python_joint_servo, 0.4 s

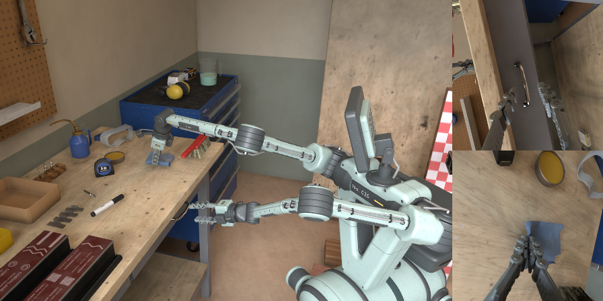R joints 115 4 105 60 49 63 -25, 591 -659 186, 6 -45 -89, -55 -76 35, 2. L joints 108 -23 -126 82 4 -33 -136, 522 -411 64, 50 -80 -33, -24 24 -94, 45. Torso joints 247. Camera 979 731 926, -40 -80 -44, -89 45 0
right.servo_j([2.011, 0.073, 1.837, 1.054, 0.859, 1.107, -0.442])
right.gripper.move(0.002)
left.servo_j([1.882, -0.407, -2.192, 1.424, 0.078, -0.579, -2.380])
left.gripper.move(0.045)
torso.move(0.247)

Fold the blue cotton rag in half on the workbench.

right.servo_j([2.006, 0.065, 1.838, 1.056, 0.860, 1.107, -0.435])
right.gripper.move(0.025)
